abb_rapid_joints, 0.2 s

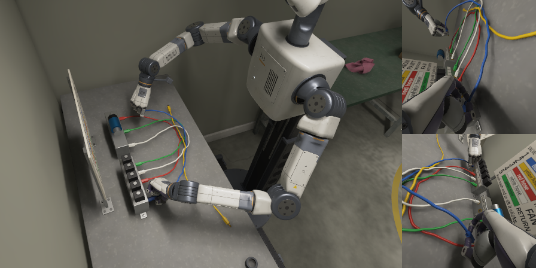R joints 31 59 -46 98 74 -51 -38, 530 -304 79, 12 -15 -98, 52 85 -6, 2, tips 18 34 106, 21 58 108, 6 45 62, -10 43 56, -22 42 51. L joints 28 27 -37 84 61 -50 -79, 608 123 35, 55 1 -84, -2 100 0, 0, tips 18 -37 105, 19 -54 107, 7 -45 62, -10 -42 56, -22 -42 50. Torso joints 832. Base. Camera 716 612 1026, -32 -56 -76, -91 40 9
T_ROB_R: MoveAbsJ [31.5,59.1,-45.8,97.7,74.1,-51.3,-38.2], vmax, fine, tool0;
T_ROB_R: g_MoveTo 2.4;
T_ROB_R: Set_thumb [18.4,34.0,105.9];
T_ROB_R: Set_index [20.6,57.6,107.6];
T_ROB_R: Set_middle [6.4,45.4,62.3];
T_ROB_R: Set_ring [-10.0,43.1,55.8];
T_ROB_R: Set_little [-21.7,41.7,50.9];
T_ROB_L: MoveAbsJ [27.6,27.4,-37.0,84.2,60.5,-49.6,-79.5], vmax, fine, tool0;
T_ROB_L: g_MoveTo 0.0;
T_ROB_L: Set_thumb [18.3,-36.9,104.7];
T_ROB_L: Set_index [19.0,-53.5,107.0];
T_ROB_L: Set_middle [6.7,-45.0,62.4];
T_ROB_L: Set_ring [-9.9,-42.5,55.8];
T_ROB_L: Set_little [-21.8,-41.6,50.5];
Set_torso [832.3];
Set_base [0.0,0.0,0.0];

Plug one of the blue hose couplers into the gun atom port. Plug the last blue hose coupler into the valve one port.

T_ROB_R: MoveAbsJ [35.1,54.7,-47.6,94.7,76.3,-55.4,-47.4], vmax, fine, tool0;
T_ROB_R: g_MoveTo 0.0;
T_ROB_R: Set_thumb [19.3,44.1,100.9];
T_ROB_R: Set_index [21.0,46.5,101.6];
T_ROB_R: Set_middle [6.4,45.8,61.8];
T_ROB_R: Set_ring [-10.4,42.7,55.8];
T_ROB_R: Set_little [-21.3,41.7,50.9];
T_ROB_L: MoveAbsJ [28.0,27.2,-36.9,83.7,60.6,-49.5,-79.6], vmax, fine, tool0;
T_ROB_L: Set_thumb [20.6,-54.6,94.5];
T_ROB_L: Set_index [22.8,-37.3,96.3];
T_ROB_L: Set_middle [6.7,-44.3,63.1];
T_ROB_L: Set_ring [-10.4,-42.0,56.3];
T_ROB_L: Set_little [-21.5,-41.6,50.4];
